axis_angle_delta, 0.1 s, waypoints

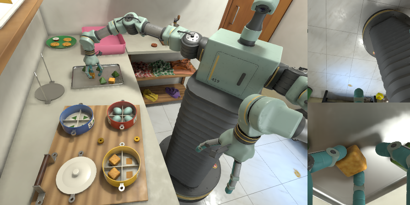R 190 -787 32, 0 0 -100, 39 92 0, 46, tips 0 -28 146, 31 18 146, -25 15 148. L 438 113 238, 0 0 -100, 0 -100 0, 142, tips 0 82 147, 71 -41 147, -71 -41 147. Base. Camera 808 30 732, -64 -34 -69, -55 83 10

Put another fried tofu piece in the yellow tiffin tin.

right position: 0.2 0.4 4.3; rotation: -0.73 -0.68 0.08 0.2; gripper: 4.3; thumb: 0.0 0.3 0.0; index: -0.1 0.0 0.0; middle: 0.2 -0.2 -0.1
left position: 0.0 0.0 0.0; rotation: -0.72 -0.69 0.11 0.1
base: 0.0 0.0 0.0
